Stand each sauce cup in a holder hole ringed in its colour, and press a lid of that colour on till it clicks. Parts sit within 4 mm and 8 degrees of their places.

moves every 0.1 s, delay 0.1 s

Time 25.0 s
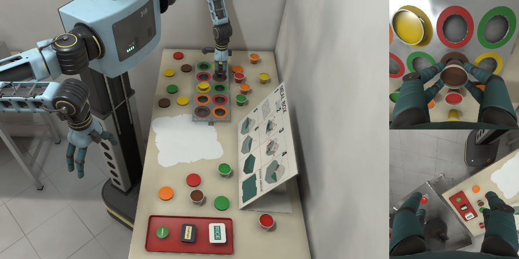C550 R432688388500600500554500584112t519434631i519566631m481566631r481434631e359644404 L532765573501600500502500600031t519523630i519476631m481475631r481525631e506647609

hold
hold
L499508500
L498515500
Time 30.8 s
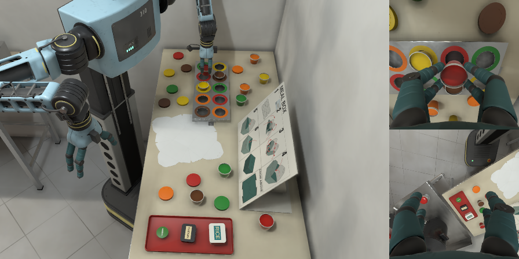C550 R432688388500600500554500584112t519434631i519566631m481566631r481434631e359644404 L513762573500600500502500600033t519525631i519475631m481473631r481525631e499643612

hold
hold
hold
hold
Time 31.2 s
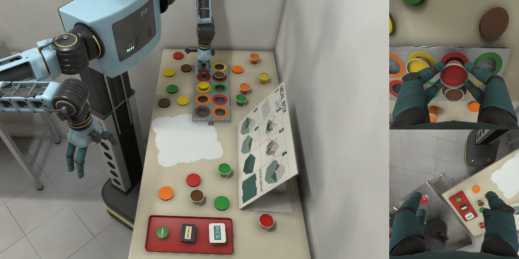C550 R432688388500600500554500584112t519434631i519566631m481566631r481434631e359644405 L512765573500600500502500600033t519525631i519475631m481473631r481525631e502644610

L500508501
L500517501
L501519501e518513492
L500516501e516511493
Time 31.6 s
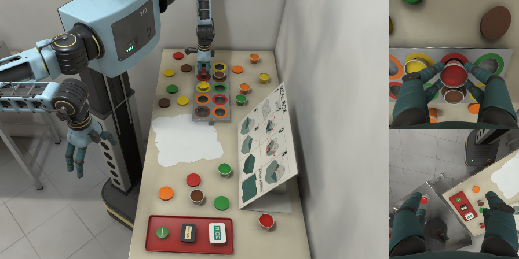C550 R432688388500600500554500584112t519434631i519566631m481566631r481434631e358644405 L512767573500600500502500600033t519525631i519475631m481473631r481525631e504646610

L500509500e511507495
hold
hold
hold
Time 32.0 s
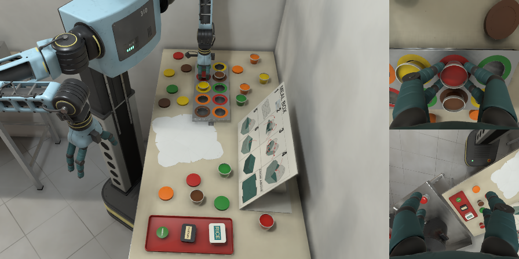C550 R432688388500600500554500584112t519434631i519566631m481566631r481434631e358643405 L512771573500600500502500600033t519525631i519476630m481474631r481525631e508648607

hold
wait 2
L499501500t500498499i500503499m500504499r500496499
Lt499500500i500501500m500499500r500501500
Lt500502500i500498500m500498500r500502500
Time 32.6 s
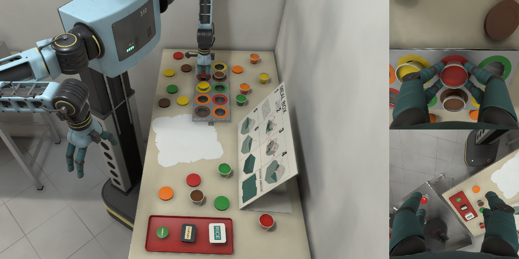C550 R432688388500600500554500584112t519434631i519566631m481566631r481434631e358643405 L512771573500600500502500600033t519525631i519475630m481473631r481526631e508648607

L500499501t500504500i500496500m500496500r500504500
L500494501t500511500i500489500m500490500r500511500
L500489501t500512500i500487500m500488500r500513500
L502483501t500509500i500490500m500492500r500509500
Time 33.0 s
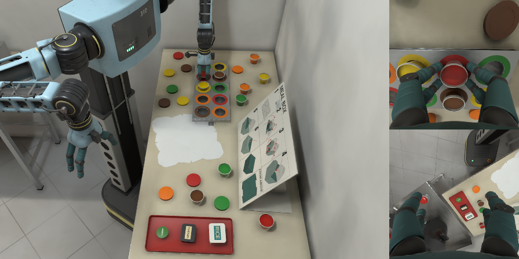C550 R432688388500600500554500584112t519434631i519566631m481566631r481434631e358643405 L512770573500600500502500600046t519532631i519469631m481467631r481532631e508648608

L508480504
L523481512r500501500
L539485521
L550492527
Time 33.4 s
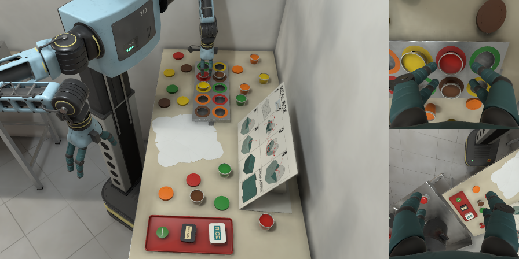C550 R432688388500600500554500584112t519434631i519566631m481566631r481434631e359643405 L517764576500600500502500600060t519538631i519462631m481462631r481538631e504642610

L555496530
L556499530
L557500529
L556500529
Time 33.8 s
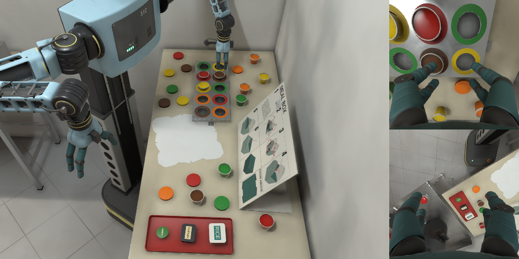C550 R432688388500600500554500584112t519434631i519566631m481566631r481434631e358643405 L536762587499600500502500600060t519538631i519462631m481462631r481538631e505641609

L555499529
L555499529
L555499530
L555500530
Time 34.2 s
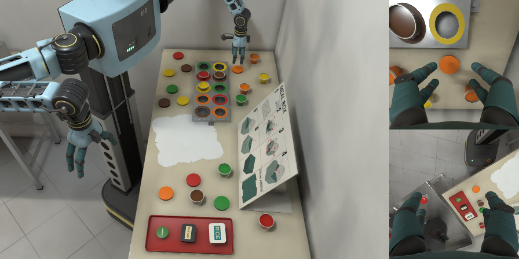C550 R432688388500600500554500584112t519434631i519566631m481566631r481434631e358643405 L557762598499600499502501600060t519538631i519462631m481462631r481538631e510646607

L553501529
L544502523
L532503517
L518504510
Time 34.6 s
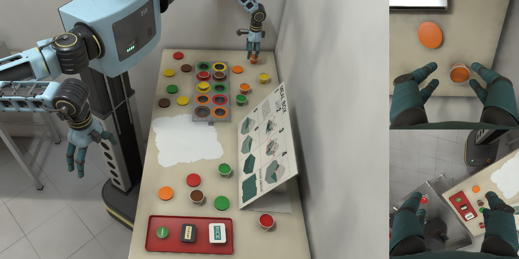C550 R433688388500600500554500584112t519434631i519566631m481566631r481434631e358643405 L575763608499600499502501600060t519538631i519462631m481462631r481538631e518655600

L508504506
L502503503
hold
hold
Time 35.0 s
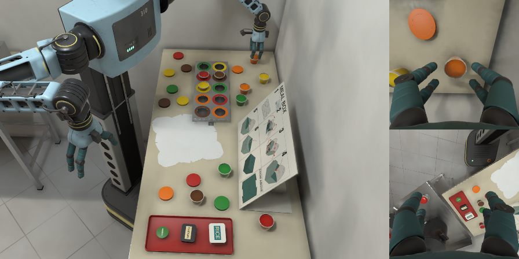C550 R432688388500600500554500584112t519434631i519566631m481566631r481434631e358643405 L579764610500600500502500600060t519538631i519462631m481462631r481538631e522660597

hold
hold
L499499500
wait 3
L499508499t500495500i500505500m500505500r500495499
L499517499r500495499
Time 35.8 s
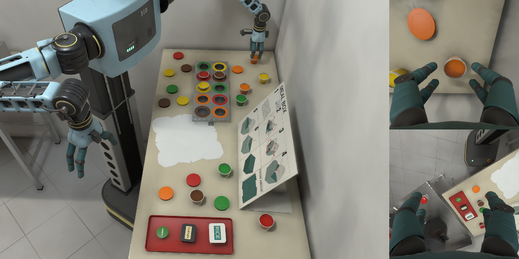C550 R432688388500600500554500584112t519434631i519566631m481566631r481434631e358643405 L579764610500600500502500600060t519538631i519462631m481462631r481538631e522660597

L499521499t500495500m500505500r500495500
L499519500t500495500i500505500m500505500r500495500
L499512500t500495500i500505500m500505500r500495500
Lt500495500m500505500r500495500
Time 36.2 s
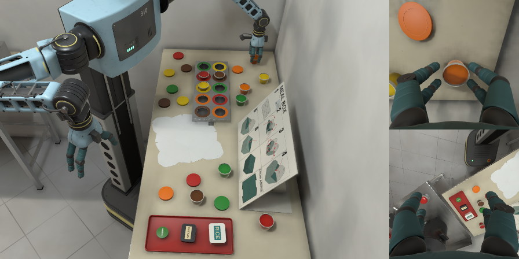C550 R433688388500600500554500584112t519434631i519566631m481566631r481434631e358643405 L579771610500600500502500600048t519532631i519467631m481467631r481533631e524665593

Lt500495500i500505500m500505500r500495500
L499499501t500495500i500504500m500505500r500495500
Lt500495500i500504500m500505500r500495500
Lt500496500i500504500m500505500r500495500
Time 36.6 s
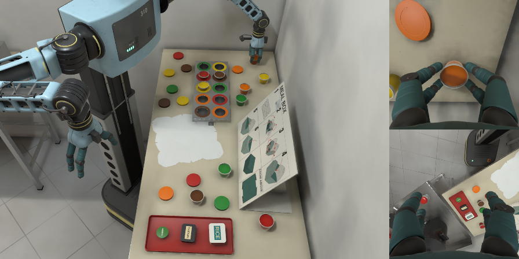C550 R432688388500600500554500584112t519434631i519566631m481566631r481434631e358643405 L579772610500600500502500600037t519526631i519472631m481472631r481527631e524666592

Lt500501500i500504500m500500499r500501500
Lt500499500i500502500m500503499r500498500
L499495500t500495499i500506499m500508498r500493498
L499489500t500493498i500506498m500509498r500490498
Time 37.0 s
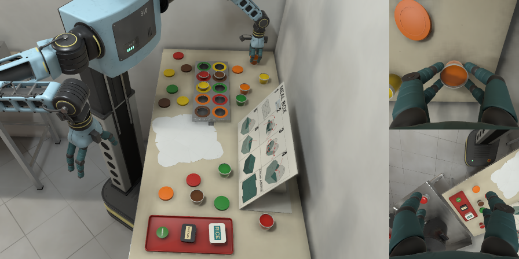C550 R432688388500600500554500584112t519434631i519566631m481566631r481434631e358643405 L579772610500600500502500600035t519526631i519474631m481473631r481527631e524667592

L498477499i500507498r500491498
L495467495
L483468483m500509498
L471475470t500496499
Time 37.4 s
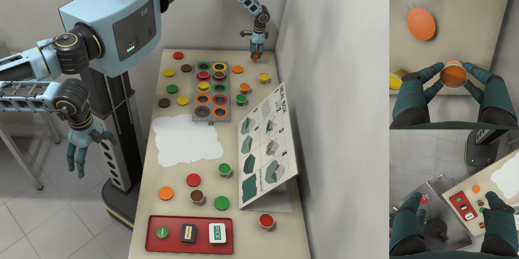C550 R433688388500600500554501584112t519434631i519566631m481566631r481434631e359643405 L578764609500600500502500600032t519523630i519475631m481474631r481525631e522660597

L462486460
L459493455
Re500500499 L458498454e484487512
L458499454
